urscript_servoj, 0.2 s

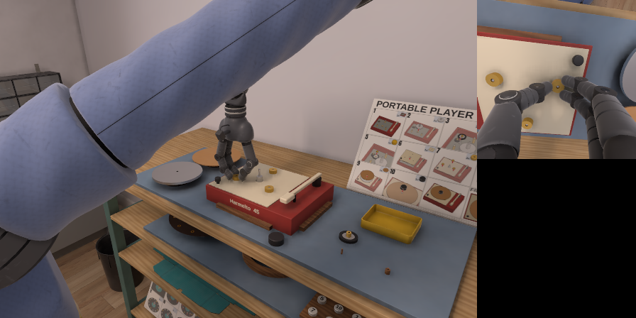R joints 122 25 -118 112 -66 22 82, 699 -65 87, 0 1 -100, -4 100 1, 14, tips 0 -19 176, 15 18 177, -15 17 177. Torso joints 566. Base. Camera 29 -657 506, 69 61 -39, 65 -76 -3
servoj([2.1286, 0.4323, -2.0600, 1.9487, -1.1588, 0.3801, 1.4289])
rq_move(232)
set_thumb([0.000, -0.019, 0.176])
set_index([0.015, 0.018, 0.177])
set_middle([-0.015, 0.017, 0.177])
set_torso([0.566])
set_base([0.000, 0.000, 0.0000])

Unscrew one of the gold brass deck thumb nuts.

servoj([2.1443, 0.4234, -2.0842, 1.9474, -1.1360, 0.3929, 1.0222])
rq_move(254)
set_thumb([0.000, -0.012, 0.174])
set_index([0.015, 0.013, 0.176])
set_middle([-0.015, 0.013, 0.176])
set_base([0.000, 0.000, -0.0003])
